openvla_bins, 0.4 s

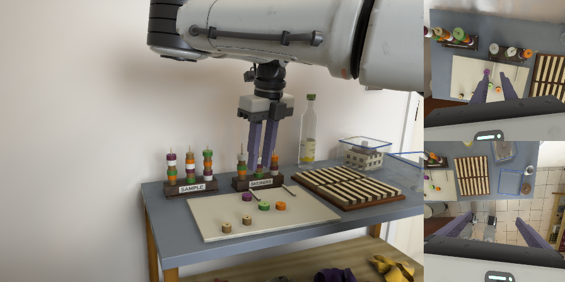R 521 -132 639, 1 96 26, 99 -4 13, 128. L 114 53 735, -6 93 36, 83 -15 53, 33. Base. Camera 343, -1 -96 -26

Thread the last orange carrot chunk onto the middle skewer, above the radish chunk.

128 128 128 128 128 128 255 145 151 109 144 73 129 66 128 128 128
